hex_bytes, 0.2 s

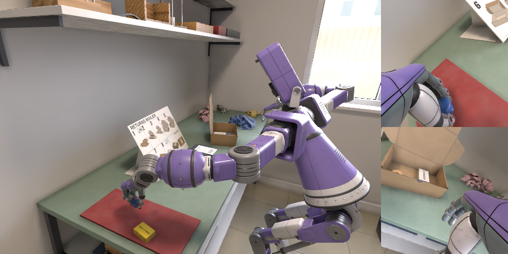R 550 460 1435, -1 100 -1, -80 0 60, 59, tips 15 10 124, 21 84 125, 4 84 125, -12 84 122. L -191 549 670, 0 100 0, 78 0 -63, 17, tips 15 -27 124, 23 -59 125, 7 -60 125, -10 -41 59. Base. Camera 1410, 1 34 94, 100 -2 0

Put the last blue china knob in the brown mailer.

8008008008008008006128008008008008008008008008008008008009E17E36F28067FC887F977FD7F37FE800800800800800800800800800800800800
